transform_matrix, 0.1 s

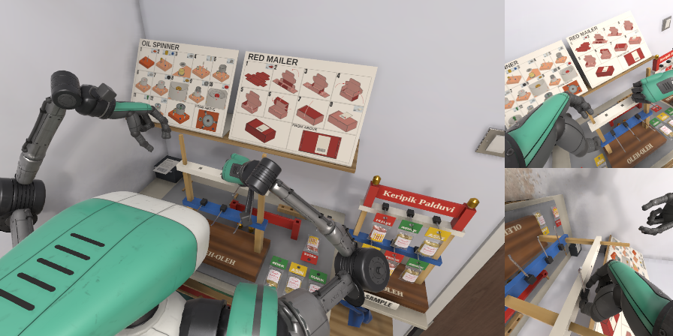R 449 -128 366, 73 -20 -65, 27 96 1, 13, tips 14 27 124, 15 67 126, 6 43 73, -10 40 66, -21 39 59. L 421 100 487, 3 -35 -94, -91 37 -17, 43, tips 15 -18 125, 24 -76 126, 7 -76 126, -10 -40 66, -21 -39 59. Base. Camera -146 -213 841, 80 8 -59, 12 -99 3
right matrix: -0.629 0.266 0.731 0.449 0.178 0.964 -0.198 -0.128 -0.757 0.006 -0.653 0.366; gripper: 0.013; thumb: 0.014 0.027 0.124; index: 0.015 0.067 0.126; middle: 0.006 0.043 0.073; ring: -0.010 0.040 0.066; little: -0.021 0.039 0.059
left matrix: -0.402 -0.915 0.031 0.421 -0.862 0.367 -0.351 0.100 0.309 -0.168 -0.936 0.487; gripper: 0.043; thumb: 0.015 -0.018 0.125; index: 0.024 -0.076 0.126; middle: 0.007 -0.076 0.126; ring: -0.010 -0.040 0.066; little: -0.021 -0.039 0.059
base: 0.000 0.000 0.000

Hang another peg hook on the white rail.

right matrix: -0.629 0.266 0.731 0.440 0.178 0.964 -0.197 -0.126 -0.757 0.006 -0.653 0.374; gripper: 0.015; thumb: 0.015 0.026 0.124; index: 0.015 0.068 0.126; middle: 0.006 0.043 0.074; ring: -0.010 0.040 0.065
left index: 0.024 -0.075 0.126; ring: -0.010 -0.040 0.065; little: -0.021 -0.039 0.060
